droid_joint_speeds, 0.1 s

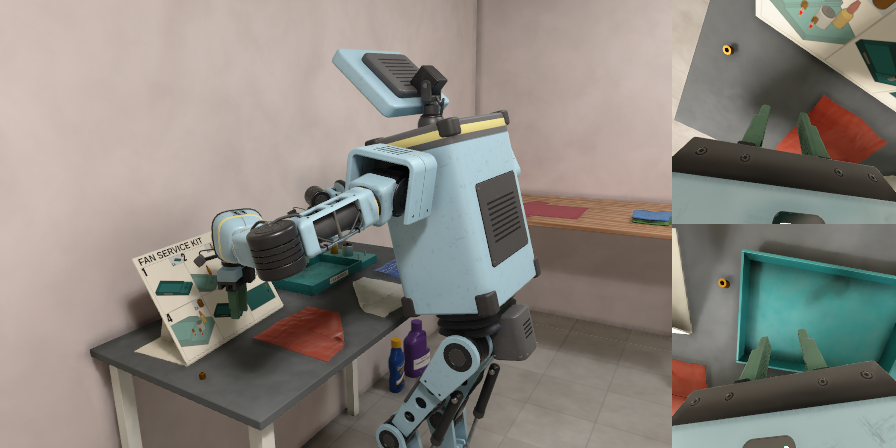R joints 78 15 -71 83 56 -88 35, 535 -38 99, 19 8 -98, 43 -90 1, 39. L joints 23 81 -17 118 78 -87 56, 341 448 124, -1 0 -100, 42 -91 0, 39. Torso joints 491. Base. Camera -624 1268 635, 60 -76 -24, -79 -61 -4

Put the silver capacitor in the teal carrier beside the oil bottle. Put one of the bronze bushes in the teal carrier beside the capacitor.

[0.00, 0.02, 0.01, -0.01, 0.01, 0.01, -0.02, 0.64, 0.06, -0.06, -0.02, 0.01, -0.03, -0.07, 0.02, 0.64, 0.000, -0.018, 0.105, 0.38]
